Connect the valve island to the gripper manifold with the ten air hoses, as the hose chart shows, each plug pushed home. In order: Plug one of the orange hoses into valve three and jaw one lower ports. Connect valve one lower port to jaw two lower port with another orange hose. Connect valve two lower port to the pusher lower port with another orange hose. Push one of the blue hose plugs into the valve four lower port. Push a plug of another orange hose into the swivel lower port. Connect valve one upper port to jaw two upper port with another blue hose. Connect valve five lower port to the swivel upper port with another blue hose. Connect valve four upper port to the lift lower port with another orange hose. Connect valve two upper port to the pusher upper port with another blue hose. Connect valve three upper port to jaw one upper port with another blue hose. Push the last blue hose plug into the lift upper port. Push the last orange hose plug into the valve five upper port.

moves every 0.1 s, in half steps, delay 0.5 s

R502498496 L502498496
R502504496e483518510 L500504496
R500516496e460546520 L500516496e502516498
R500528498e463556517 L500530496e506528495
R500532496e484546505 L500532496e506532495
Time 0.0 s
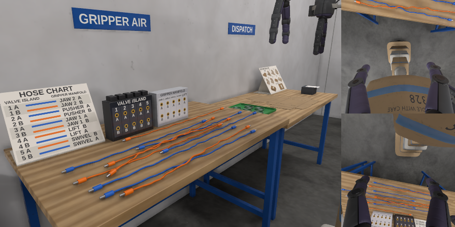C516 R615503438500600500439500420126t500426646i500574647e656433476 L569495409500600500560500580126t500575646i500426647e562425351

R502522496e496528500 L502522496e506522495
Le504508496
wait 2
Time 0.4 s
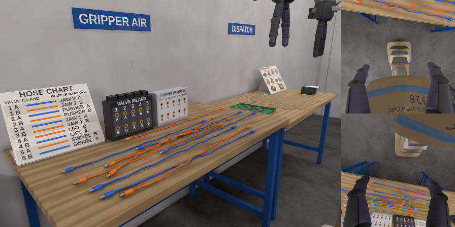C516 R615506438500600499439499420126t500426646i500574647e652437478 L569498409500600499560500580126t500575646i500426647e562427351

R500500496
hold
R497504494496500500500t500509500i500491500 L504496496501498492500t500491500i500510500
R485518491486500499500t500512500i500488500e502518518 L508490495504492474500t500488500i500512500
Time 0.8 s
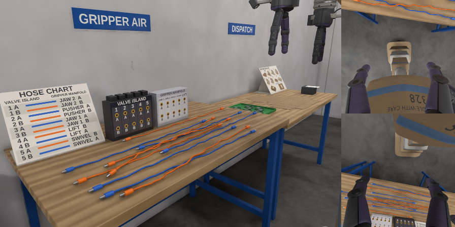C516 R615510438500600499439500420126t500426646i500574647e650444479 L569502409500600499560500580126t500575646i500426647e563431349

R473530488476500498500t500511500i500489500e502528526 L508486495504488455500t500489500i500511500
R465536487472500499500t500508499i500496499e503536530 L506484495505486447500t500492499i500503499
R465540487470500501500t500503502i500491502e501544532 L501482494505484447500t500495500i500504500
R465544487468502503500t500496500i500499500e500556540 L495478490505482445500t500500501i500510501
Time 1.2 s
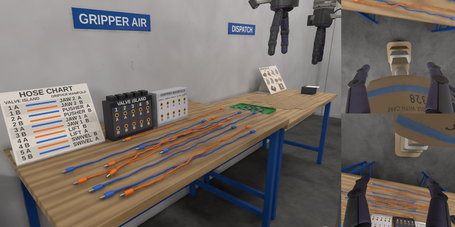C516 R614511438500600499439499420126t500426646i500573647e650444479 L569502409501600499560500580126t500574646i500426647e563431349

R463548489467504507500t500499500i500497500 L485476489505478441500t500504500i500502500
R457556490467506511500t500502499i500500499 L469478489504474439500t500499500i500504500
R453560490469506515500t500504500i500498500 L453484488504470439500t500483501i500524500
R447566493470506521500t500518501i500475500 L436494486502464440500t500496500i500504500
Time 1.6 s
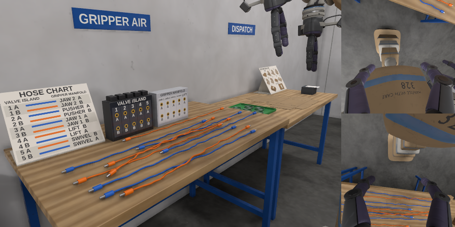C516 R608518436502598482439487422105t500440646i500561647e650449483 L571499409531595504550480584105t500560646i500438647e548436346

R442570497473508531500t500504500i500494500 L422508487502456440500t500502499i500494499
R438572502480510540500t500498499i500505499 L411524490503448444500
R432570506487510551500i500514499 L405538495501440446500
R429560515499510560500 L402552501499432446500
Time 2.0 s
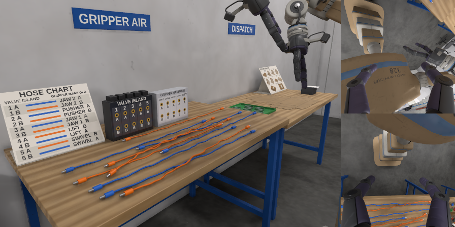C516 R600529433496591459438466429101t500440647i500558647e649462491 L567494408566574516522461590100t500560646i500444647e526450338

R428544525514512565500 L400560507499426450500i500499500
R431526532526514566500 L398566509500420454500
R431512540536518567500 L397570511500416454500
R436494550546520562500 L401568511500416458500
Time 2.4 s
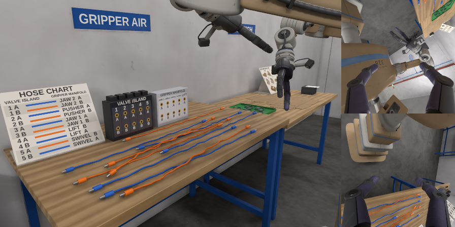C516 R585544433474579444447440440091t500444647i500552647e652481498 L549496407580541544472461588098t500558646i500444647e509477321

R443480557555524555500 L404570507499414462500
R451470559560526545500e489534495 L414566502497418468500e527538463
R461464558563528534500 L425564497496424474500e520536482
R467464555562530522500 L441560493494430480500e514538501
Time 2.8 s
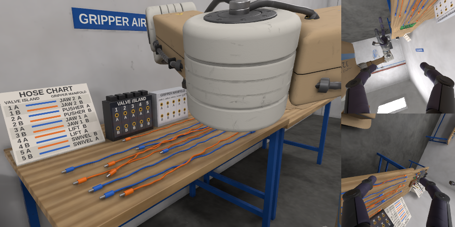C516 R569553439437564456473429435099t500442646i500558647e658496500 L527509410554516583420481556100t500559646i500442647e509503299

R472466549559532513500 L457560494491434485500e509542515
R479476536548530502500e440530481 L478554496487442491500
R482484518538526495500e441556471 L494548499483452493500
R484486503524518494500e460598453 L509540505480458496500
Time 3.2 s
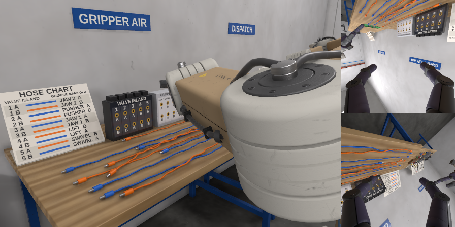C516 R556549452413548490483452414099t500442646i500558647e659505499 L505524411501510599400506501100t500559646i500442647e516515286

R495494507511514493500e481618446 L521532512478464498500
R499500514507514493500e489594447 L534524517474470496500
R499502508505514491500e485576445 L540518518471476495500e508544588
R496508500503514488500e478572434 L535512513471482493500e538570583
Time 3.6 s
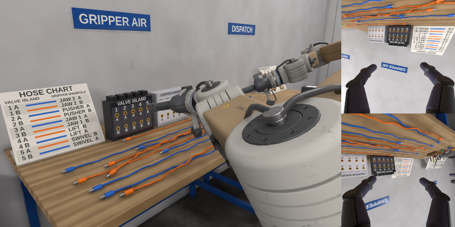C516 R551544462412540526466486407100t500442646i500558647e650511496 L495537409459520589411514456100t500559646i500442647e519523288

R496518496499514484500e471566426 L522512502473486488500e578598579
R497528492494516478500e469554427 L509516487477488486500e595598572
R501538490490516475500e469546427 L502526478478488484500e590574562
R505548488486514475500e473538428 L495532468478490484500e577550549
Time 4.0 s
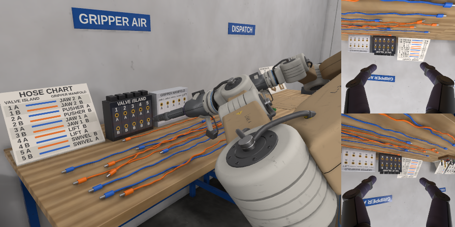C516 R549544464417542538457497410100t500442646i500558647e645532486 L498544410440535572426508434100t500559646i500442647e520533300

R507550485484512475500e480528436 L496542460478492480500e570538538
R512550483482510476500 L502552452478494476500e565530526
R516546482482508480500 L505556449480494478500e554522517
R516544482484506481500 L507558447480494478500e545516512
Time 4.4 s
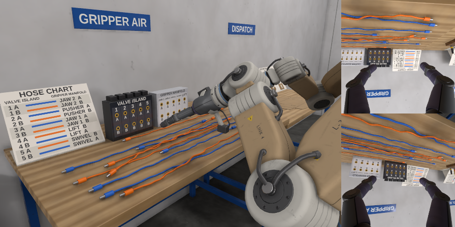C516 R548551464429555544448501415100t500442646i500558647e641548470 L501549408437553557433502425100t500559646i500442647e534551315

R513536487489504485500 L506548457484496481500e531510509
R507518493493502491500 L504526478491498489500e513504507
Le498500504
hold
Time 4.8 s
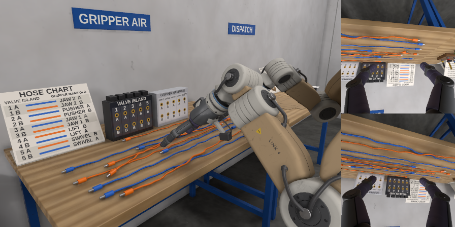C516 R550562461444572541441501419100t500442646i500558647e637555455 L500560398444570545438500422100t500559646i500442647e551560323

hold
hold
hold
R504494500 L504494500
